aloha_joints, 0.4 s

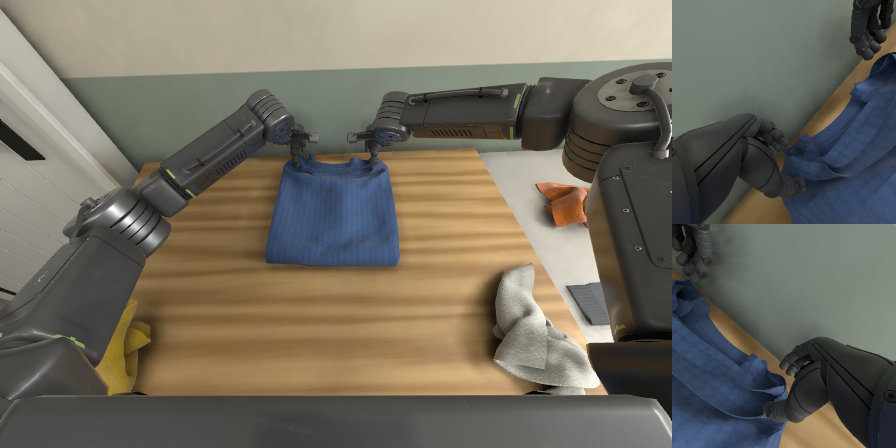R joints 100 22 -120 79 65 -46 71, 657 -91 193, 3 0 -100, 100 6 3, 46, tips 12 10 104, 18 69 105, 4 69 106, -11 69 102, -24 71 92. L joints 65 24 -62 79 39 -70 41, 660 96 194, 3 0 -100, -99 13 -3, 46, tips 13 -10 104, 18 -68 105, 3 -69 105, -11 -69 102, -23 -71 92. Torso joints 660. Base. Head 0 54. Camera 128 0 639, 58 0 -82, 0 -100 0
[1.131, 0.421, -1.085, 1.374, 0.677, -1.230, 0.719, 0.57, 0.013, -0.010, 0.104, 0.018, -0.068, 0.105, 0.003, -0.069, 0.105, -0.011, -0.069, 0.102, -0.023, -0.071, 0.092, 1.751, 0.389, -2.095, 1.386, 1.130, -0.805, 1.247, 0.57, 0.012, 0.010, 0.104, 0.018, 0.069, 0.105, 0.004, 0.069, 0.106, -0.011, 0.069, 0.102, -0.024, 0.071, 0.092, 0.660, 0.000, 0.000, 0.000, -0.001, 0.951]

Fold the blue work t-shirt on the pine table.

[1.105, 0.395, -1.095, 1.310, 0.672, -1.197, 0.704, 0.57, 0.013, -0.010, 0.104, 0.018, -0.068, 0.105, 0.004, -0.069, 0.105, -0.010, -0.069, 0.102, -0.023, -0.071, 0.092, 1.693, 0.364, -2.095, 1.322, 1.140, -0.782, 1.221, 0.57, 0.013, 0.010, 0.104, 0.018, 0.069, 0.105, 0.004, 0.069, 0.106, -0.011, 0.070, 0.102, -0.024, 0.071, 0.092, 0.660, 0.000, 0.000, 0.000, 0.001, 0.951]
